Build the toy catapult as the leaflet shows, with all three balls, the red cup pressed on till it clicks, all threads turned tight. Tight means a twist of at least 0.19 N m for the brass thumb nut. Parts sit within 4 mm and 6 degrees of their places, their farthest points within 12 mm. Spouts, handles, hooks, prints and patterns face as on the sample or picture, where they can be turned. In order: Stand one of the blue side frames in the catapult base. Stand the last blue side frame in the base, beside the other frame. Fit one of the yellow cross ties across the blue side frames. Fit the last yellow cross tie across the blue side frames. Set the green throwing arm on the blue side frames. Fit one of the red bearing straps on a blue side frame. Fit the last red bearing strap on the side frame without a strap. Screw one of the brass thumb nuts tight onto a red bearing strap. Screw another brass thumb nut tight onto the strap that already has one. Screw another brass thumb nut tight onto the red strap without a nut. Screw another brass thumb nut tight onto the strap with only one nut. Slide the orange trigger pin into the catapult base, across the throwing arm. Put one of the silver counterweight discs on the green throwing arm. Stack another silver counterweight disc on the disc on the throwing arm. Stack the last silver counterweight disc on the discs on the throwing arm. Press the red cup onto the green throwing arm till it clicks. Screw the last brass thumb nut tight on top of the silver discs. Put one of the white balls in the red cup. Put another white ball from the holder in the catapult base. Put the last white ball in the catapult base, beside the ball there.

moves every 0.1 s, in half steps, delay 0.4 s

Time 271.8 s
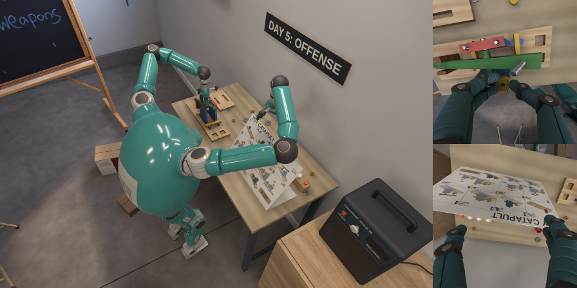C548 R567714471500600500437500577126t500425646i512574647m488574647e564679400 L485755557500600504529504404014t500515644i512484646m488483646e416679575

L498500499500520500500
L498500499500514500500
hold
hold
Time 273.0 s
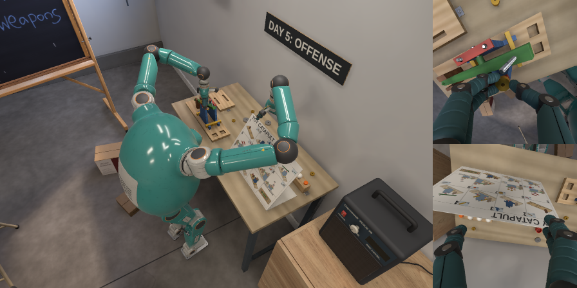C548 R567714471500600500437500577126t500425646i512574647m488574647e564678400 L485755557501600504499504400014t500515644i512484646m488483646e415680576

hold
L498498499t500483493i500514495m500515495
Lt500501500i500501500m500501500
L500496500t500501500i500499500m500499500
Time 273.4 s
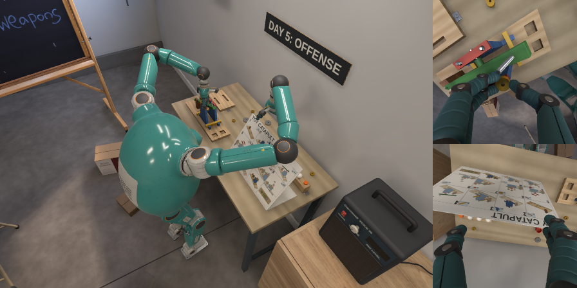C548 R567714471500600500437500577126t500425646i512574647m488574647e564678400 L485755557501600504492504400014t500515644i512484646m488483646e415680576

L500494500t500502500i500498500m500498500
L501484498t500500499
L503468500500498500500i500500499
L513446503498480499500e505476491
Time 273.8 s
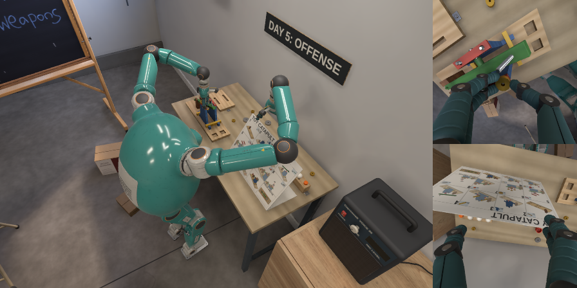C548 R567714471500600500437500577126t500425646i512574647m488574647e564678400 L485755557501600504492504400017t500517645i512483647m488483647e415680576

L525428505498460499500t500502501i500499500e513466488
L536418507498444499500t500503501
L545420509498432499500t500503501m500499500
L548444512498426499500
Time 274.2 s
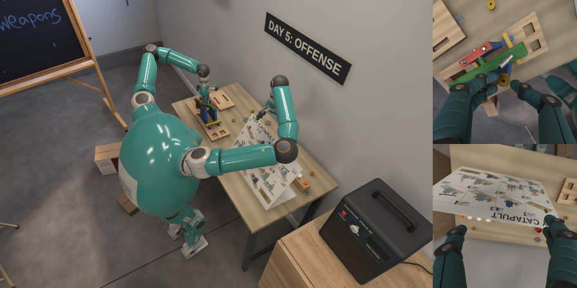C548 R567714471500600500437500577126t500425646i512574647m488574647e564678400 L486749557501600504494504400019t500517644i512482646m488481647e414679575

L551476512500426500500i500499500
L552516513500426500500e550496490
L555548513498426499500e553508493
L555570513498428499500e554520496
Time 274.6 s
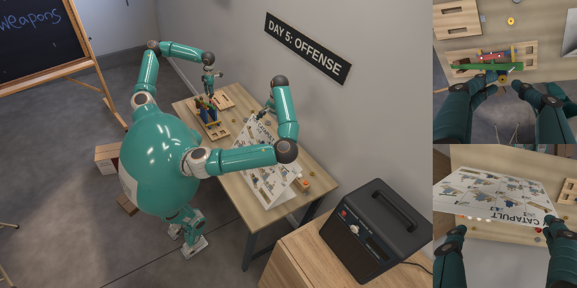C548 R567714471500600500437500577126t500425646i512574647m488574647e564679400 L494732558501600503538502407022t500520645i512481646m488480647e419672573

L552584513498430499500
L553588511500430497500
L553586511501430498500
L552586513500430500500
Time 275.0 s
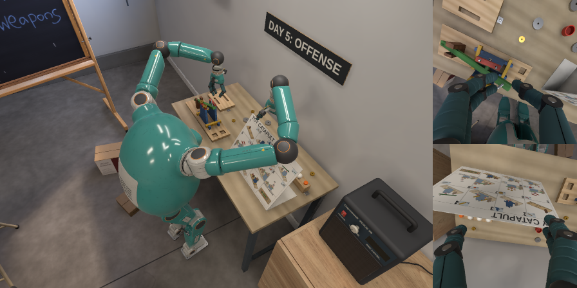C548 R567714471500600500437500577126t500425646i512574647m488574647e564679400 L505738561500600502581501441023t500520645i512480646m488480647e430671570

L553588511498428499500
L553588511500430500500
L552584510500432500500
L545582509501442498500
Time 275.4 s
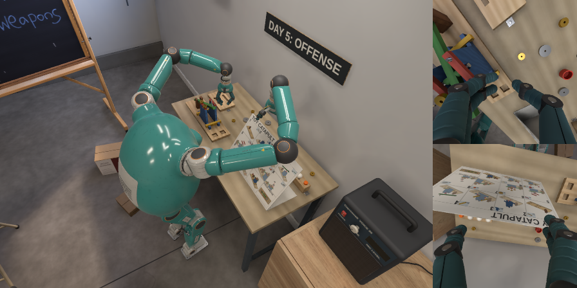C548 R567714471500600500437500577126t500425646i512574647m488574647e564679400 L517756564500600501600500490023t500520645i512480646m488480647e443679569

L533576507501456498500
L519560506501474498500
L506540502e513520490
L500518500
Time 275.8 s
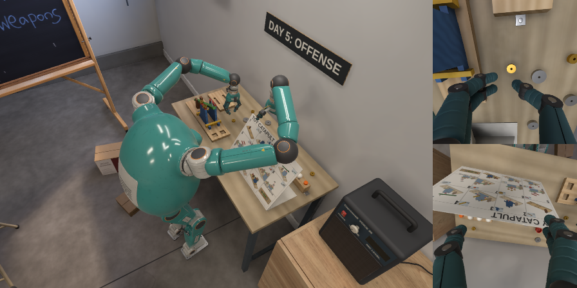C548 R567714471500600500437500577126t500425646i512574647m488574647e564679400 L528775566499600500591501541023t500520645i512480646m488480647e457691565

L500504500500500500500
hold
hold
hold
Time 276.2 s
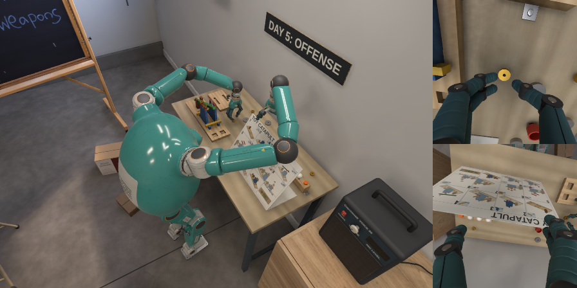C548 R567714471500600500437500577126t500425646i512574647m488574647e564679400 L532787567500600500583500555023t500520645i512480646m488480647e463700562

hold
L499510502t500504500i500497500m500497500
L500520503
L500526503i500497500m500497500
L500526503
